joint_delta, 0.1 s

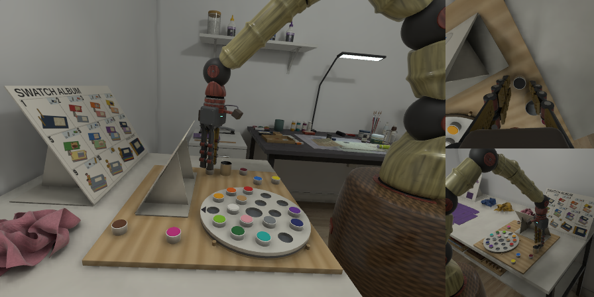R joints -9 19 26 90 0 44 11, 609 97 60, 1 0 -100, -2 -100 0, 37. Torso joints 134. Base. Camera 334 701 299, 35 -89 -28, -92 -38 8

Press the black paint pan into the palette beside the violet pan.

R500508506499500487500500
